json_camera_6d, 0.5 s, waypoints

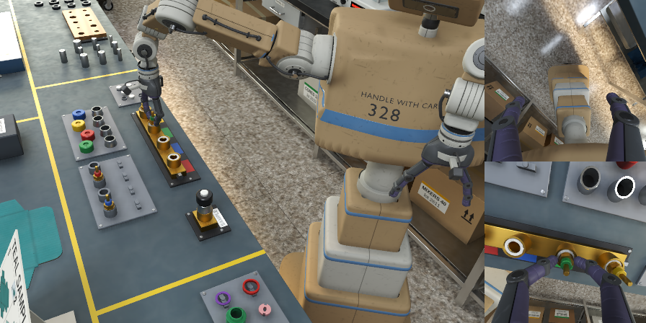R -270 -130 1364, -4 78 63, -60 -52 61, 24, tips 0 -20 146, 0 21 147. L 396 73 947, -3 78 63, -99 -12 10, 126, tips 0 75 146, 0 -74 147. Base. Camera 828, 4 -78 -63
{"right": {"position": [-0.270, -0.130, 1.364], "rotation": [-0.800, 0.352, -0.486, -0.599, -0.524, 0.605], "gripper": 0.024, "thumb": [0.000, -0.020, 0.146], "index": [0.000, 0.021, 0.147]}, "left": {"position": [0.396, 0.073, 0.947], "rotation": [-0.155, 0.616, -0.772, -0.987, -0.124, 0.099], "gripper": 0.126, "thumb": [0.000, 0.075, 0.146], "index": [0.000, -0.074, 0.147]}, "base": [0.000, 0.000, 0.000]}

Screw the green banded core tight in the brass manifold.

{"right": {"position": [-0.270, -0.131, 1.364], "rotation": [-0.999, -0.029, -0.040, -0.013, -0.626, 0.779], "gripper": 0.003, "thumb": [0.000, -0.009, 0.143], "index": [0.000, 0.005, 0.142]}, "left": {"position": [0.396, 0.073, 0.947], "rotation": [-0.155, 0.616, -0.773, -0.987, -0.124, 0.099], "gripper": 0.126, "thumb": [0.000, 0.075, 0.146], "index": [0.000, -0.074, 0.147]}, "base": [0.000, 0.000, 0.000]}
